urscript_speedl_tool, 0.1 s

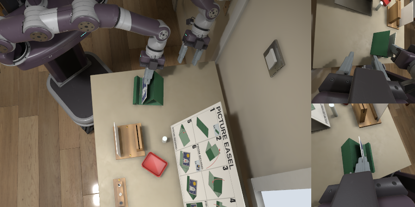R -5 1054 467, -21 82 -54, -97 -23 2, 1. L 163 1016 541, -27 80 -53, -95 -31 0, 56. Base. Camera 1140, 3 95 33, 100 -3 0

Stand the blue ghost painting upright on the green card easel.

speedl(in_tool([0.003, 0.007, -0.004, 0.00, 0.00, 0.00]), a=5) # right
rq_move(200) # right
speedl(in_tool([0.000, 0.000, 0.000, 0.00, 0.00, 0.00]), a=5) # left
rq_move(104) # left
set_base([0.000, 0.000, 0.00])
